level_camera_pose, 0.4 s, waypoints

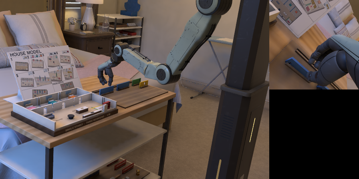R -110 577 1920, 15 97 21, -81 0 59, 20, tips 19 37 149, 31 76 150, 8 76 150, -13 49 80. Base. Camera 658, 3 30 95, 100 -10 0
R473644730515597521419500559020t500500500i500500500m500500500r500500500 B500500500

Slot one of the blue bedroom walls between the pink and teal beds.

R473654730515596521419500559020r500500499
